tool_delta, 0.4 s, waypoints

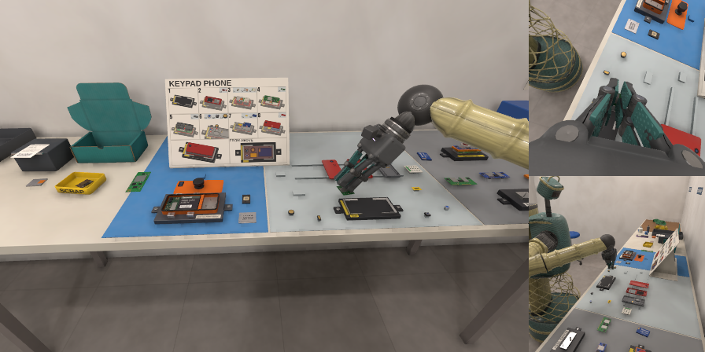R 210 370 530, -57 81 -9, -14 1 99, 8. Base. Camera 470, 0 56 83, 100 0 0

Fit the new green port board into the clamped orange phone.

R620525586495501508497 B500500500
